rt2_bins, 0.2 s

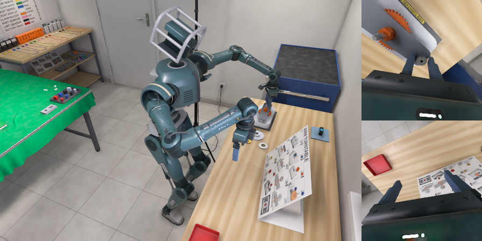R 487 -252 312, 0 0 -100, 0 100 0, 110. L 439 503 85, -1 0 -100, -52 85 1, 33. Base. Camera 669 -993 1037, -42 67 -61, 86 51 -3

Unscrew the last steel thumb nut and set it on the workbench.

0 128 128 128 128 128 128 0 128 128 128 128 128 39 178 128 128 128
